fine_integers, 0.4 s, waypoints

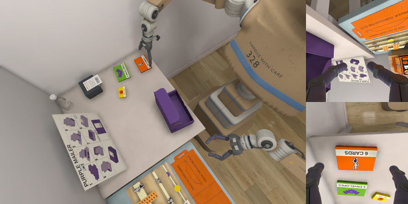R 377 -529 78, 23 -1 -97, 9 100 1, 126, tips 0 -74 146, 0 74 147. L 408 133 121, 76 -37 -54, 44 90 1, 40, tips 0 29 146, 0 -28 147. Base. Camera 619 66 971, -12 -32 -94, -84 54 -7
37662,-52900,7813,1266,29087,-57,12610,0,-7441,14605,0,7403,14652,40804,13325,12129,4999,20970,-2515,3956,0,2857,14609,0,-2759,14664,0,0,0

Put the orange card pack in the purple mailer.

40109,-53407,1550,1267,29088,-56,12610,0,-7431,14610,0,7392,14660,40831,13310,12115,4989,20966,-2536,3949,0,2868,14563,0,-2716,14654,-1,4,5
